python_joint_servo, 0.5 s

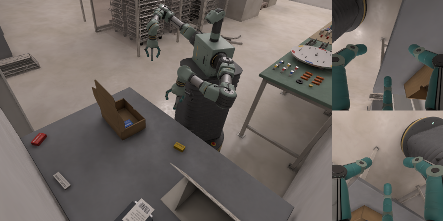R joints 127 53 -117 123 -100 98 82, 395 -260 178, 0 0 -100, -65 76 0, 67, tips 0 -41 146, 36 21 146, -36 20 147. L joints 95 64 -87 132 -121 103 108, 394 261 120, 14 -10 -98, 32 95 -5, 88, tips 0 52 147, 45 -25 147, -45 -26 147. Torso joints 287. Base. Camera 816 1216 976, -27 -69 -67, -95 32 5
right.servo_j([2.218, 0.927, -2.049, 2.140, -1.747, 1.709, 1.433])
right.gripper.move(0.067)
right.move_thumb(0.000, -0.041, 0.146)
right.move_index(0.036, 0.021, 0.146)
right.move_middle(-0.036, 0.020, 0.147)
left.servo_j([1.661, 1.117, -1.519, 2.300, -2.112, 1.801, 1.878])
left.gripper.move(0.088)
left.move_thumb(0.000, 0.052, 0.147)
left.move_index(0.045, -0.025, 0.147)
left.move_middle(-0.045, -0.026, 0.147)
torso.move(0.287)
base.move(0.000, 0.000, 0.000)

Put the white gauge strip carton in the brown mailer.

right.servo_j([2.218, 0.926, -2.048, 2.141, -1.747, 1.709, 1.436])
right.move_thumb(0.000, -0.042, 0.146)
right.move_index(0.036, 0.020, 0.147)
left.servo_j([1.661, 1.119, -1.520, 2.300, -2.111, 1.801, 1.876])
left.move_index(0.045, -0.026, 0.147)
base.move(0.059, -0.113, 0.315)
